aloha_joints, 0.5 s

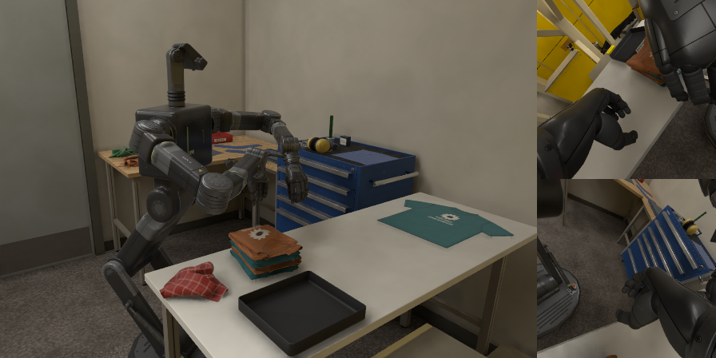R joints 67 21 -81 114 80 -66 -18, 280 69 943, 1 -3 -100, -28 96 -4, 33, tips 15 23 124, 21 71 125, 4 71 125, -13 71 122, -27 73 109. L joints 81 59 -96 117 78 -41 2, 415 147 944, 2 -3 -100, -53 85 -4, 35, tips 15 -22 125, 21 -72 125, 4 -72 125, -13 -72 122, -28 -74 109. Torso joints 342. Base. Camera 805 -1325 1482, -30 91 -29, 95 32 2
[1.422, 1.026, -1.668, 2.038, 1.363, -0.718, 0.028, 0.36, 0.015, -0.022, 0.125, 0.021, -0.072, 0.125, 0.004, -0.072, 0.125, -0.013, -0.072, 0.122, -0.028, -0.074, 0.109, 1.171, 0.364, -1.409, 1.994, 1.398, -1.146, -0.307, 0.35, 0.015, 0.023, 0.124, 0.021, 0.071, 0.125, 0.004, 0.071, 0.125, -0.013, 0.071, 0.122, -0.027, 0.073, 0.109, 0.342, 0.000, 0.000, 0.000]

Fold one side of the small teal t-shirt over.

[1.401, 1.017, -1.596, 1.734, 1.799, -0.822, -0.602, 0.38, 0.015, -0.022, 0.125, 0.021, -0.072, 0.125, 0.004, -0.073, 0.125, -0.013, -0.073, 0.122, -0.027, -0.075, 0.109, 1.166, 0.166, -1.424, 1.855, 1.227, -1.120, -0.073, 0.36, 0.015, 0.022, 0.124, 0.021, 0.072, 0.125, 0.004, 0.071, 0.125, -0.013, 0.072, 0.122, -0.027, 0.074, 0.109, 0.342, 0.000, 0.000, 0.000]
